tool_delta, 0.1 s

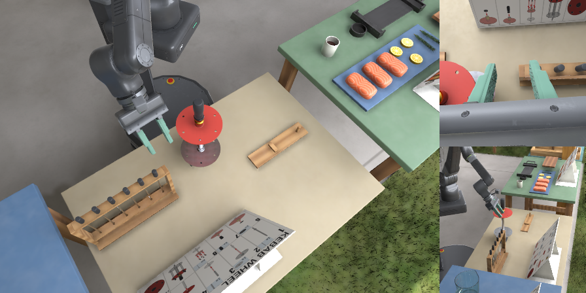R -131 676 344, 37 81 -46, -78 1 -63, 42. Base. Camera 1000, 3 89 45, 100 -3 0

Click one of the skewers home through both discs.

R484530530500512500500 B500500500
